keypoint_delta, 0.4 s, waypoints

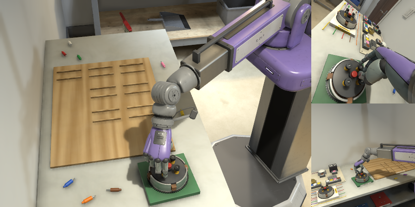R 24 902 714, 0 100 0, -20 0 -98, 9, tips 12 35 120, 25 68 123, 6 49 117, -8 28 66, -17 31 57. Base. Camera 1847, 0 67 74, 100 0 0

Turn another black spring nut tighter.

R500500499506500524496500478t503490502i499502499m501523506r500502508l500500508 B500500500
